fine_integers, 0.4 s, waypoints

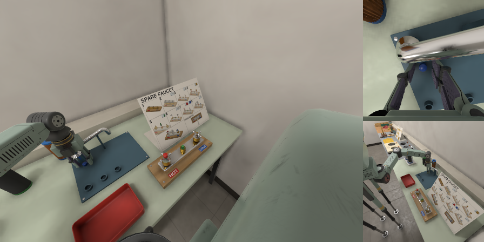R 772 65 23, 0 0 -100, -24 -97 0, 40. Base. Camera 219 -58 535, 57 -53 -63, -68 -74 0
77202,6471,2344,-31184,3740,7,4001,0,0,0

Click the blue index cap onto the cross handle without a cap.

77208,6506,2299,-31184,3746,-16,901,8,-8,0
